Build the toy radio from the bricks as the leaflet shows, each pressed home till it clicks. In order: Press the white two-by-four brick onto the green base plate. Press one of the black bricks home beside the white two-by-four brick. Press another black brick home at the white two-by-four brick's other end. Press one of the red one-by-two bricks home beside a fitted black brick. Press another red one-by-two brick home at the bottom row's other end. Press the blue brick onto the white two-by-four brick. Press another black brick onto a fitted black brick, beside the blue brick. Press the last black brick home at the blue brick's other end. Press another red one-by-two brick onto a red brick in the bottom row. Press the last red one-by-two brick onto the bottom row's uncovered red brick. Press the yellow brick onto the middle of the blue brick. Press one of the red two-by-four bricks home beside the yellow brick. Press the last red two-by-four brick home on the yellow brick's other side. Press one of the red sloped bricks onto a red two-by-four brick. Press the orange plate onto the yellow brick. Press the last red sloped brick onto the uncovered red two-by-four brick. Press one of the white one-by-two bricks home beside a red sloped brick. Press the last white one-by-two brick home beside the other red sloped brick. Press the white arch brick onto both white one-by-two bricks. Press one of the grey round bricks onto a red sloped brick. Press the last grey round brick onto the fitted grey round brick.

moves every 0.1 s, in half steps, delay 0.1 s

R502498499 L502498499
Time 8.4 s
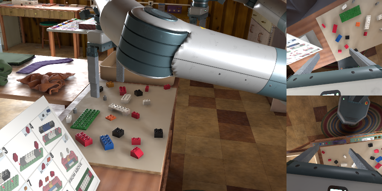C524 R564578557500600500456500410128e636525599 L480582446500600500544500590128e509528367

B504498503
B513492511
B526484521
B537478530
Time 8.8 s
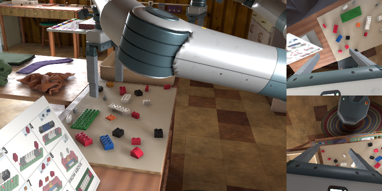C524 R560577557500600500458500409128e633525600 L479582445500600500542500591128e508528367

B545474536
B549472539
B547472538
B541476533
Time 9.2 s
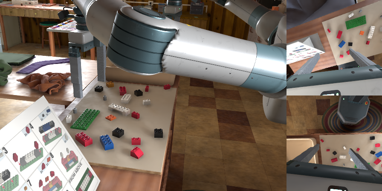C524 R534578566500600500467500405128e606525614 L465583446500600500532500595128e504528370

B531482526
B519489516
hold
hold
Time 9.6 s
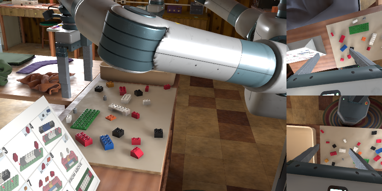C524 R519578569501600500474500403128e584525623 L458583445500600500526500596128e502528372

hold
hold
hold
hold
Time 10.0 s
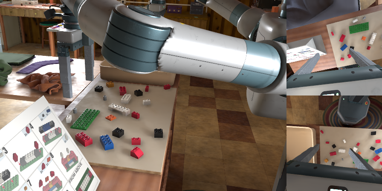C524 R520577568500600500474500404128e584525623 L459582444500600500526500596128e502528371

hold
hold
hold
hold
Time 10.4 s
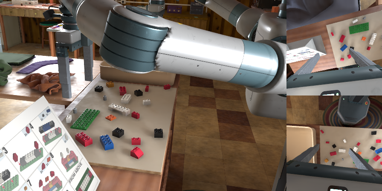C524 R520578569500600500474500404128e583525623 L459582445500600500526500596128e501528372

hold
R486528492500522500460 L516526516500480500460
R470558482500546500460 L530554534500460500460
R448598471500576500460 L549590557500436500460
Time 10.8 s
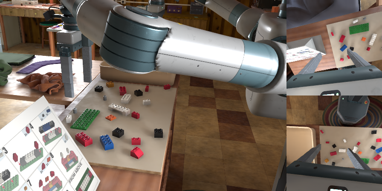C524 R519579568500600500469500405098e583525623 L459584445500600500522500597095e501528372

R431624465500596500470e430538472 L560612572500418500470
R421642459501610502500e419544464 L570630583500406500500
R417650456501616502500e414550458 L575636587500400500500
R417650456501618502500e411558453 L577638588502398499500
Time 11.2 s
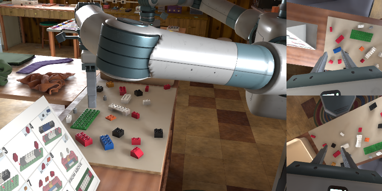C524 R508598563501600500428501431058e574530620 L468601456500600499480501598058e498533376

R419648455499616503500e413564449 L576634586503400501500
R423638460499608503500 L570624578503406501500
R433624464499598503500 L562612571503416501500e477552563
R443602470502582504500 L553592560502430499500e481544558
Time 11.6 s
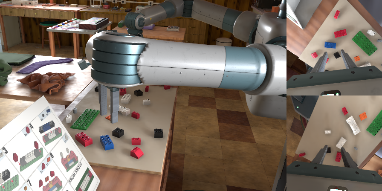C524 R496621557501600500401501485058e561539612 L479622469500600499434500575058e494541385

R455582476502566504500 L543574550502444499500
R471552484501544502500 L531548531502462499500
hold
R495508496
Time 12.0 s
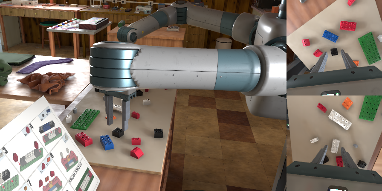C524 R489633553501600500402501519058e553546606 L485633477500600500415500553058e491547394

hold
L502500499
hold
hold
